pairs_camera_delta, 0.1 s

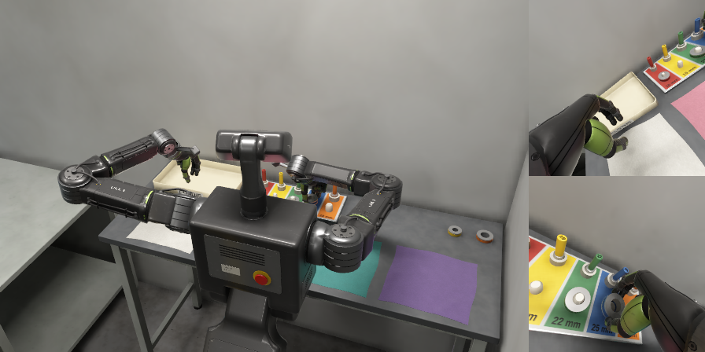R 165 77 1837, 4 82 57, 59 -48 65, 40, tips 15 18 124, 23 73 125, 6 74 125, -10 43 56, -22 42 51. L -254 -1 1793, 5 82 57, -37 55 -75, 29, tips 15 -25 125, 24 -68 125, 6 -69 126, -10 -40 66, -21 -39 60. Base. Camera 1172, -5 -82 -57

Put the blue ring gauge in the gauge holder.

R: position x=+0 y=+4 z=+3 grip=-15 thumb thumb_x=+2 thumb_y=+22 thumb_z=-5 index index_x=-1 index_y=-11 index_z=-3 middle middle_x=-1 middle_y=-10 middle_z=-3 ring ring_x=+0 ring_y=+0 ring_z=+0 little little_x=+0 little_y=+0 little_z=+0 | L: position x=+0 y=+0 z=+0 rotation rx=+0.0 ry=+0.0 rz=+0.0 grip=+1 thumb thumb_x=+0 thumb_y=+0 thumb_z=+0 index index_x=+0 index_y=+0 index_z=+0 ring ring_x=+0 ring_y=+0 ring_z=+0 little little_x=+0 little_y=+0 little_z=+0 | base forward=+0 left=+0 turn_left=+0.0
